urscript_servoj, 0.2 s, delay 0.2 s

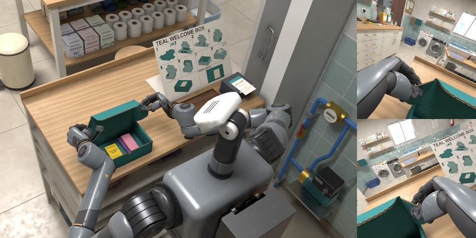R joints 32 64 -61 120 -8 -50 151, 602 -115 175, 51 65 -57, 79 -61 2, 0, tips 17 39 123, 24 56 123, 6 55 124, -13 53 121. L joints 9 42 -32 120 -2 -50 116, 604 136 175, 50 -66 -56, -80 -60 0, 0, tips 16 -39 124, 24 -55 124, 6 -55 125, -13 -54 122. Torso joints 746. Base. Camera -357 536 1357, 51 -45 -73, -57 -81 10
servoj([0.5587, 1.1248, -1.0572, 2.1031, -0.1356, -0.8813, 2.6371]) # right
rq_move(255) # right
set_thumb([0.017, 0.039, 0.123]) # right
set_index([0.024, 0.056, 0.123]) # right
set_middle([0.006, 0.055, 0.124]) # right
set_ring([-0.013, 0.053, 0.121]) # right
servoj([0.1592, 0.7295, -0.5552, 2.0945, -0.0296, -0.8736, 2.0203]) # left
rq_move(255) # left
set_thumb([0.016, -0.039, 0.124]) # left
set_index([0.024, -0.055, 0.124]) # left
set_middle([0.006, -0.055, 0.125]) # left
set_ring([-0.013, -0.054, 0.122]) # left
set_torso([0.746])
set_base([0.000, 0.000, 0.0000])

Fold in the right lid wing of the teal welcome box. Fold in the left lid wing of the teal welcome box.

servoj([0.4299, 0.8148, -1.0036, 2.0746, -0.3650, -1.2367, 2.6694]) # right
set_thumb([0.017, 0.045, 0.121]) # right
set_index([0.025, 0.055, 0.123]) # right
set_middle([0.006, 0.052, 0.124]) # right
set_ring([-0.012, 0.051, 0.121]) # right
servoj([0.1074, 0.4744, -0.6369, 2.0630, -0.4609, -1.0828, 2.2428]) # left
set_thumb([0.017, -0.048, 0.122]) # left
set_index([0.024, -0.053, 0.123]) # left
set_middle([0.006, -0.053, 0.123]) # left
set_ring([-0.013, -0.052, 0.120]) # left
set_base([0.000, 0.000, -0.0001])
